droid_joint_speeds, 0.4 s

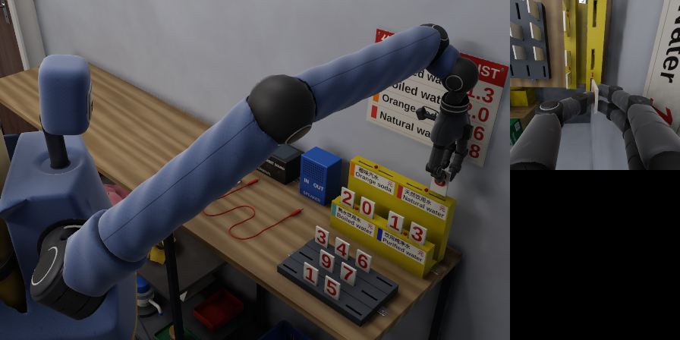R joints 135 8 -136 62 -75 55 102, 939 -103 1110, 7 6 -100, 82 56 9, 0, tips 0 -11 176, 15 10 178, -15 11 178. Torso joints 443. Base. Camera 289 -1149 1884, 15 82 -55, 98 -18 -1

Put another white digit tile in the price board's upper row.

[-0.02, 0.11, 0.12, 0.14, 0.06, -0.18, 0.16, 1.00, 0.000, 0.000, 0.000, 0.000, 0.000, 0.000, 0.000, 0.000, 0.000, 0.000, 0.000, 0.000, 0.000]
